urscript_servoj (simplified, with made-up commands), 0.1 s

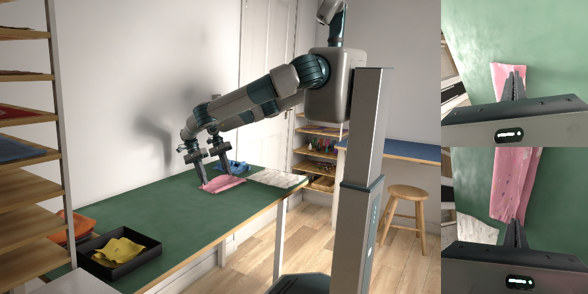R joints 61 -1 -87 39 -91 90 -51, 579 3 809, -47 4 -88, 88 2 -47, 2. L joints 63 21 -93 56 90 -89 -54, 582 206 809, -46 3 -89, 89 2 -46, 3. Torso joints 856. Base. Camera -464 1469 1396, 58 -78 -24, -80 -61 2
right: servoj([1.0681, -0.0173, -1.5180, 0.6842, -1.5965, 1.5642, -0.8955])
right: rq_move(251)
left: servoj([1.1067, 0.3696, -1.6187, 0.9814, 1.5780, -1.5537, -0.9382])
left: rq_move(250)
set_torso([0.856])
set_base([0.000, 0.000, 0.0000])

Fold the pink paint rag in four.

right: servoj([1.0646, -0.0481, -1.5192, 0.6040, -1.5970, 1.5590, -0.9452])
right: rq_move(244)
left: servoj([1.0998, 0.3464, -1.6192, 0.9302, 1.5743, -1.5523, -0.9660])
left: rq_move(248)
set_base([0.000, 0.000, -0.0001])
